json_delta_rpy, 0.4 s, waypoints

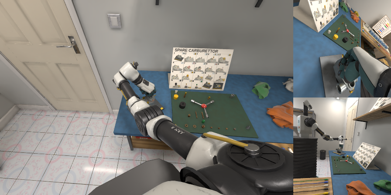R 540 -277 100, 0 0 -100, -54 -84 0, 0, tips 17 36 105, 19 57 108, 7 43 69, -9 40 62, -21 39 56. Base. Head -26 49. Camera 70 -37 694, 58 -28 -76, -43 -90 0

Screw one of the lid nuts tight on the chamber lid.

{"arm": {"position": {"x": 0.0, "y": -2.5, "z": -1.2}, "rotation": {"roll": 0.0, "pitch": 0.0, "yaw": 39.5}, "grip": 0.02, "thumb": {"thumb_x": 0.1, "thumb_y": -1.5, "thumb_z": 0.4}, "index": {"index_x": -0.8, "index_y": 1.6, "index_z": 0.0}, "middle": {"middle_x": 0.0, "middle_y": 0.1, "middle_z": 3.3}, "ring": {"ring_x": -0.6, "ring_y": 0.1, "ring_z": 2.3}, "little": {"little_x": 0.0, "little_y": 0.1, "little_z": 2.4}}, "base": {"forward": 0.1, "left": 0.0, "turn_left": 0.0}, "head": {"pan": 0.1, "tilt": 0.0}}
